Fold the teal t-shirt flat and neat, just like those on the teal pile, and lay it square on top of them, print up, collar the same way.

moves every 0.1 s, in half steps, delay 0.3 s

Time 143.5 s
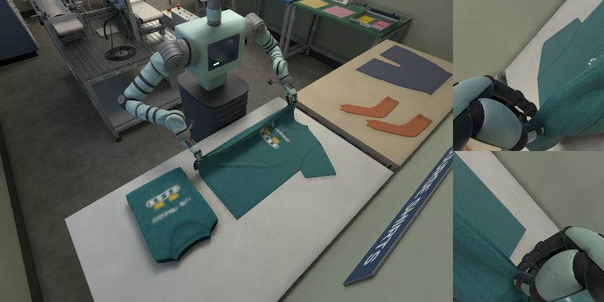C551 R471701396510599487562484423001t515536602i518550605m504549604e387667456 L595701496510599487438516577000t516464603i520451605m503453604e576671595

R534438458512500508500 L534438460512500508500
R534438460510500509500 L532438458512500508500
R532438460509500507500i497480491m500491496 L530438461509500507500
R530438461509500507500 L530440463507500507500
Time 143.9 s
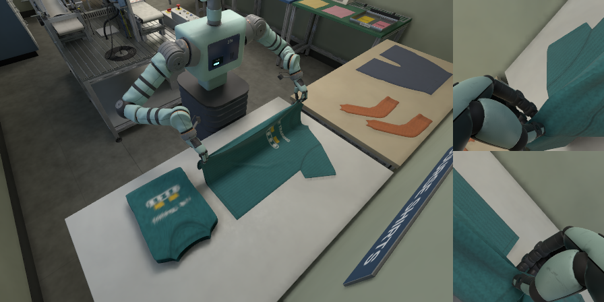C551 R479688387504600495563494423001t515535603i519549605m504548604e393660435 L602688487504600495437507577000t516464603i520451605m503453604e591667580

R528440463509500507500t502526486e547462443 L531442464510500509500
R529444465509500507500t502526486e552466449 L531444464510500509500
R529446467507500507500e551468455 L529446465507500507500
R527448467507500507500 L527450467507500505500
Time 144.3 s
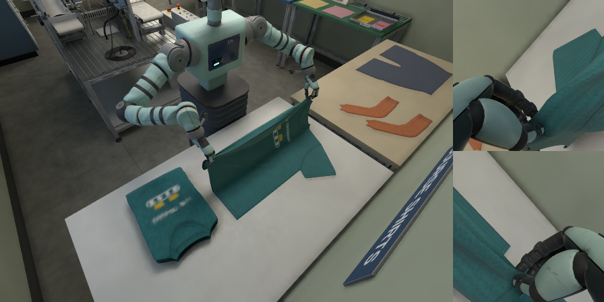C551 R485677379499600502563502422001t515535603i519549605m504548604e402649419 L608677479499600502437498578000t516464603i520451605m503453604e603658566

R525452469507500505500i498480490 L525454469507500505500
R524456472507500505500 L524456472507500505500
R520458474507500505500 L520458474507500505500
R518462477505500503500 L518462477505500505500
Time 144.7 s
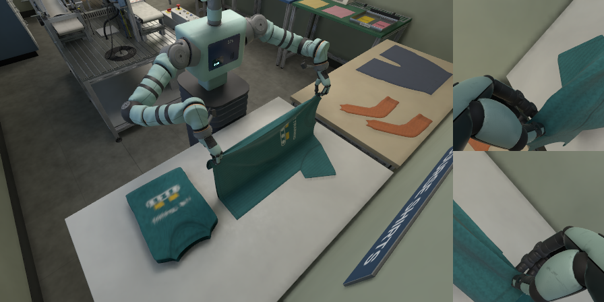C551 R492664370492599510563513423001t515535603i518549605m504548604e413642409 L616664470493599510437488577000t516464603i520451605m503453604e610648553

R517466479503500504500 L517466481503500504500
R513470484503500504500 L513470484503500504500
R507482493 L507482493502500502500
R502492500 L502492500e498504488
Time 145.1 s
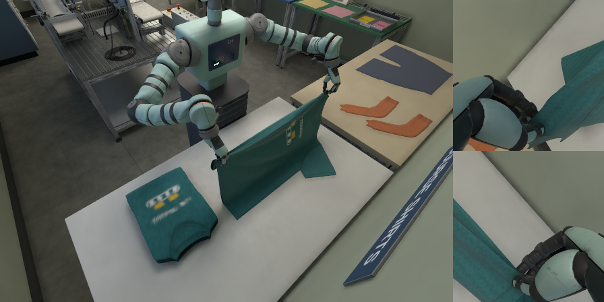C551 R497656364488598515562519424001t515535603i517549605m504547604e423636403 L620656464488598515438481576000t516464603i520452605m503453604e613640544

hold
hold
hold
L498498502
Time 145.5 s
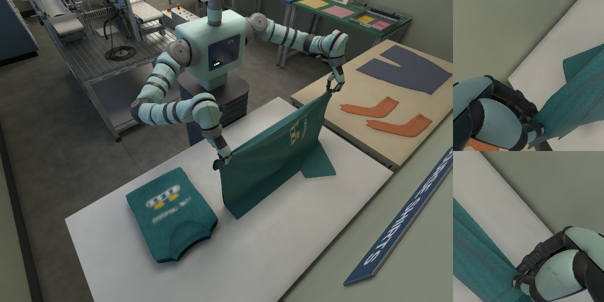C551 R499654362487598516562521424001t515535603i517549605m504547604e427633401 L622653462487598516439479576000t516464603i520452605m503453604e613638540

R496496503 L497498505
R497496505
R497496505 L497496505
hold
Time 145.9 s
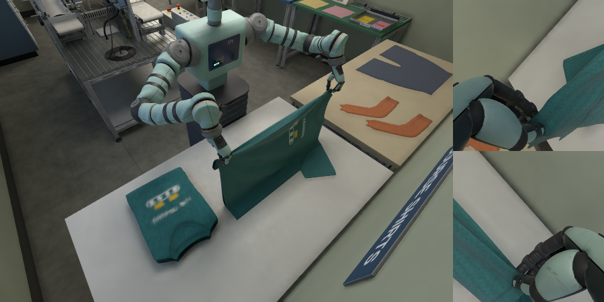C551 R499653362487598516562520424001t515535603i517549605m504547604e427633401 L622653462487598516438479576000t516464603i520452605m503453604e613638540

hold
hold
hold
hold
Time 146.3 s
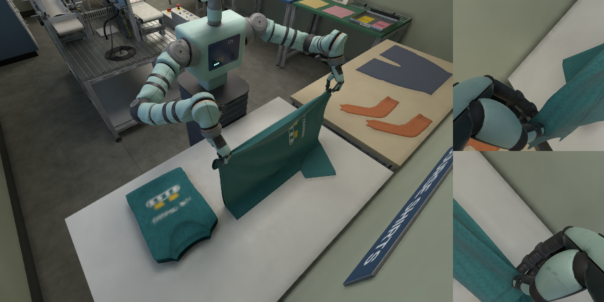C551 R498653362487598516562520424001t515535603i517549605m504547604e427633401 L621653462487598516438479576000t516464603i520452605m503453604e613638540

hold
hold
hold
hold
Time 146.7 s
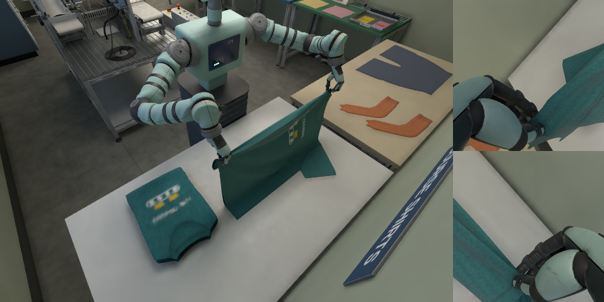C551 R498653362487598516562520424001t515535603i517549605m504547604e427633401 L621653462487598516438479576000t516464603i520452605m503453604e613638540

hold
hold
hold
R498498502 L498500502498500498500
